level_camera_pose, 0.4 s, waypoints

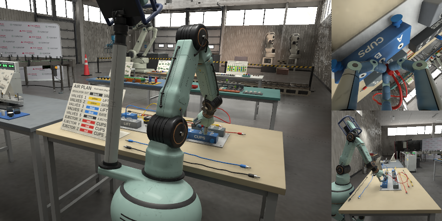R 220 436 1282, -5 75 66, -12 -66 74, 10, tips 0 -10 129, 12 6 132, -13 6 132. Base. Camera 510, 1 25 97, 100 -3 0
R555609570495575566488434574010t500500500i500500500m500500500 B500500500

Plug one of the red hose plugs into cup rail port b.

R555611570495575566488434574000t500501500i488496492m512497492
